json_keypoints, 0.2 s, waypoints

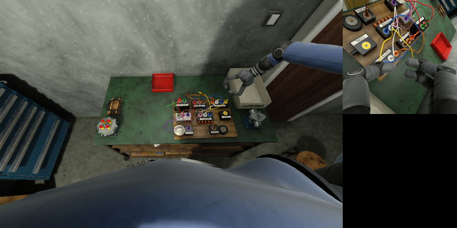R 699 -396 999, -8 59 -80, 69 61 38, 22, tips 0 -23 159, 15 22 160, -15 21 160. Base. Head 0 62. Camera 119 -10 1737, 47 1 -88, 0 -100 -1
{"arm": {"points": [708.8, -467.6, 1094.7, 684.8, -409.2, 990.6, 713.7, -383.8, 1006.5], "thumb": [0.0, -22.7, 158.8], "index": [15.2, 21.5, 160.4], "middle": [-15.2, 21.4, 160.3]}, "base": [0.0, 0.0, 0.000], "head": [0.000, 1.082]}

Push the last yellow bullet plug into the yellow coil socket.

{"arm": {"points": [724.8, -414.4, 1114.9, 708.4, -386.3, 997.5, 727.7, -351.9, 1010.4], "thumb": [0.0, -22.7, 158.7], "index": [15.2, 21.1, 160.0], "middle": [-15.2, 21.0, 160.3]}, "base": [0.0, -0.1, 0.000]}
